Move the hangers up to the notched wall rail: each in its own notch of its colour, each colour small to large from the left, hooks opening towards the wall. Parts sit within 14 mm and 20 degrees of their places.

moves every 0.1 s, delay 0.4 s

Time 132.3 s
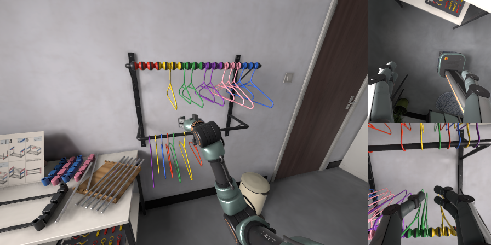C523 R507566403477518595403500476017t500483645i512517647m488516647e551620319 L379574243501600500587500550126t500575645i512426647m488426647e393519165 E470523

R485547520
R485546521
R485547522
R485542524501500501500
R486538526
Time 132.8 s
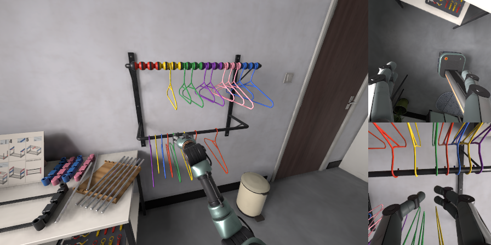C523 R499593413477518596403500476017t500483645i512517647m488516647e547631306 L379574243501600500587500550126t500575645i512426647m488426647e393519165 E470523

R488530526
R491519524
R496509514
hold
hold
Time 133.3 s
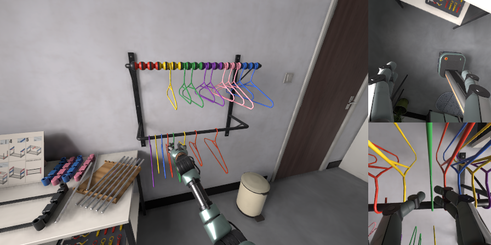C523 R490616427477517596403500476017t500483645i512517647m488516647e541631303 L379574243501600500587500550126t500575645i512426647m488426647e393519165 E470523

hold
R499501507t500504500i500495499m500496500
R497502514i500494499m500495500
R497500511t500504500i500494500m500495500
Rt500504500i500495500m500495500
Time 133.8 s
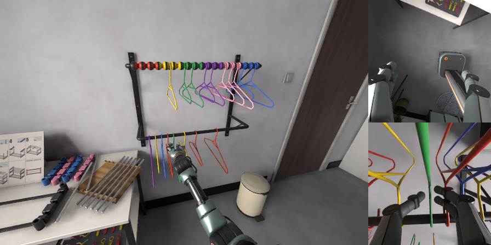C523 R488620432477517596403500476017t500483645i512517647m488516647e538628307 L379574243501600500587500550126t500575645i512426647m488426647e393519165 E470523

R501499499501499500500t500504500i500495500m500495500
Rt500504500i500495500m500495500
R501499499500500500500t500501500i500499500
R501499500t500503498i500498498m500497498
R501498500t500506497i500496497m500496497
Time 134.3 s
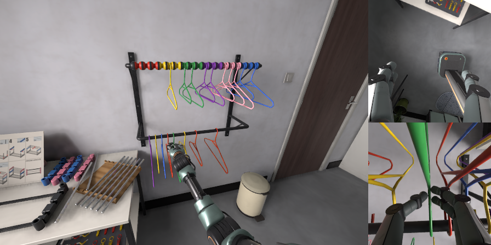C523 R487621436477517596403500476005t500488645i512510647m488510647e536626310 L379574243501600500587500550126t500575645i512426647m488426647e393519165 E470523

R501492498i500496498
R502484495t500506498i500496499
R503479491500500501500m500496499
R503477487i500495498
R505480481500501501500
